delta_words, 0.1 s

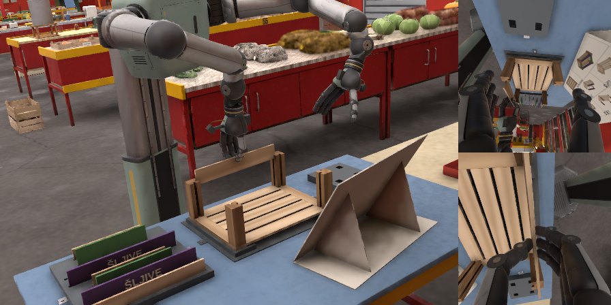R -32 561 1523, -5 99 10, -54 -11 83, 0, tips 0 -10 144, 23 8 146, 0 8 146, -23 8 146. L 308 470 1604, -43 86 -28, 56 1 -83, 126, tips 0 76 145, 23 -74 147, 0 -74 147, -23 -74 147. Base. Camera 722, -3 34 94, 100 10 0

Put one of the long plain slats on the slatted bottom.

R down 6t500524487i500486494m500486494r500486494 L right 0 tipaway 0t500500500m500500500r500500500 B500500500
